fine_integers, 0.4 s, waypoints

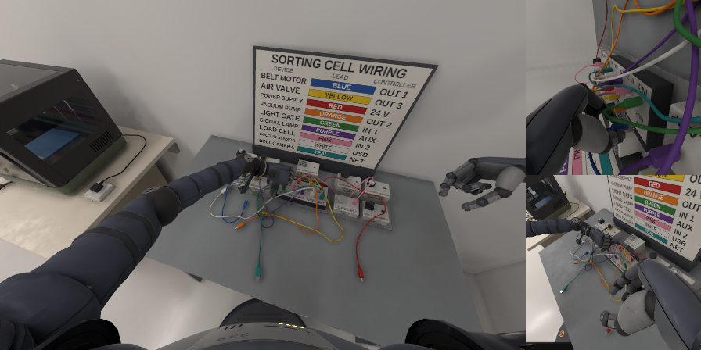R 342 -411 1158, -41 64 -65, 91 36 -23, 16, tips 15 25 124, 15 69 125, 7 44 75, -10 40 66, -22 39 59. L 630 -106 876, 62 -48 -62, 60 80 -2, 2, tips 17 -35 125, 16 -58 126, 7 -45 64, -10 -43 57, -22 -41 52. Base. Head 0 50. Camera 127 0 1495, 64 0 -77, 0 -100 0
34237,-41138,115808,-13927,-18348,-3609,1602,1483,2515,12448,1536,6864,12548,659,4371,7454,-1026,3993,6581,-2154,3942,5925,63011,-10621,87633,7114,21530,-3738,163,1676,-3504,12458,1571,-5840,12556,682,-4495,6422,-1043,-4266,5747,-2190,-4106,5213,0,0,0,1,8811

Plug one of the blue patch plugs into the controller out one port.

34230,-41126,115811,-13927,-18349,-3609,1615,1492,2497,12450,1530,6850,12544,656,4386,7462,-1032,3990,6566,-2086,3954,5845,63140,-10601,87498,7313,21563,-3325,33,1673,-4275,12261,1723,-4910,12284,679,-4494,6433,-1050,-4275,5742,-2150,-4102,5221,-1,0,3,-1,8808
